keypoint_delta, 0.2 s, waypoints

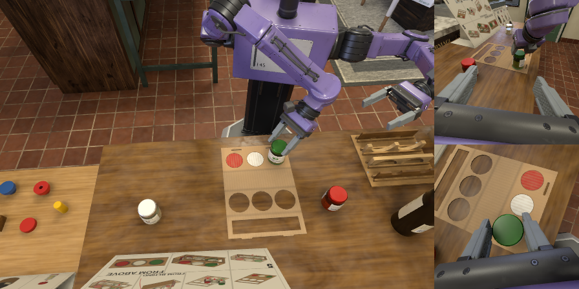R 182 708 465, -50 79 -35, -57 0 82, 51. L 461 614 511, -90 26 -35, -33 14 94, 94. Base. Camera 793, -2 83 55, 100 2 0

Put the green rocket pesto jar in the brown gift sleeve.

R497486504505500502509500480 L500500500
